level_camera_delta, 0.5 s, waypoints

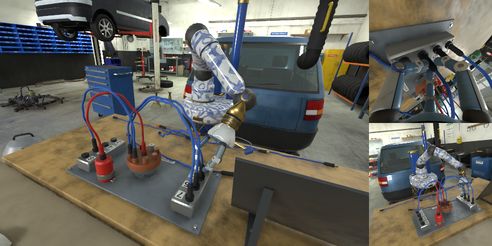R 72 334 433, -51 78 -37, -65 -63 -42, 16, tips 0 -13 143, 16 8 146, -16 8 145. Base. Camera 432, 1 39 92, 100 -3 0

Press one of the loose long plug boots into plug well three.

R522487516500500500501t500499500i500500500m500502499 B500500500
